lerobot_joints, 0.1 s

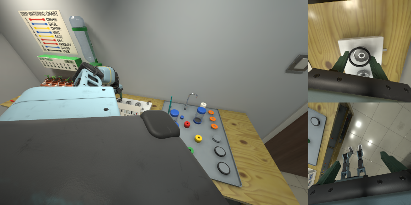R joints 106 39 -56 131 -71 115 -85, 325 -168 348, 0 0 -100, 0 -100 0, 110. L joints 97 97 -124 43 -51 62 -122, 120 848 67, 0 0 -100, 84 55 0, 57. Torso joints 459. Base. Head 66 39. Camera 115 78 607, 32 71 -63, 91 -41 0
{"right_j1.pos": 106.1, "right_j2.pos": 39.2, "right_j3.pos": -56.2, "right_j4.pos": 130.6, "right_j5.pos": -71.0, "right_j6.pos": 115.3, "right_j7.pos": -85.2, "right_grip.pos": 100, "left_j1.pos": 96.6, "left_j2.pos": 97.3, "left_j3.pos": -123.6, "left_j4.pos": 43.1, "left_j5.pos": -51.2, "left_j6.pos": 61.7, "left_j7.pos": -121.7, "left_grip.pos": 51, "t1.pos": 459.3, "forward.pos": 0.0, "left.pos": 0.0, "turn_left.pos": 0.0, "pan.pos": 66.0, "tilt.pos": 39.3}

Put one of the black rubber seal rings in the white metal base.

{"right_j1.pos": 106.1, "right_j2.pos": 39.2, "right_j3.pos": -56.1, "right_j4.pos": 130.7, "right_j5.pos": -70.9, "right_j6.pos": 115.3, "right_j7.pos": -85.1, "right_grip.pos": 100, "left_j1.pos": 96.6, "left_j2.pos": 95.0, "left_j3.pos": -127.8, "left_j4.pos": 40.2, "left_j5.pos": -45.8, "left_j6.pos": 60.9, "left_j7.pos": -124.1, "left_grip.pos": 47, "t1.pos": 459.3, "forward.pos": 0.0, "left.pos": 0.0, "turn_left.pos": 0.0, "pan.pos": 65.9, "tilt.pos": 39.3}
